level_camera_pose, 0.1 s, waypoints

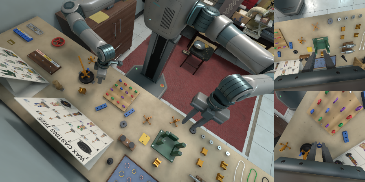R -143 749 458, -22 97 0, -4 -1 -100, 21. L 311 576 148, -15 97 -21, 81 0 -58, 35. Base. Camera 1696, 11 88 46, 99 -12 0
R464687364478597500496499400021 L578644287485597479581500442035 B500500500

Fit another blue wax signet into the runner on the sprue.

R446689376481597512445500416000 B501500500
